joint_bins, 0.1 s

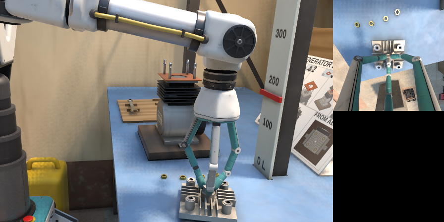R joints 84 61 -90 57 -90 80 -142, 606 -524 806, 0 0 -100, 73 -68 0, 13, tips 0 -12 198, 11 6 198, -12 8 198. Torso joints 310. Camera 443 -1052 1121, 13 95 -29, 99 -12 5

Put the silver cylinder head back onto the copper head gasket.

129 128 128 129 128 129 128 70 128 128 128 128 128 128 128 128 128 128
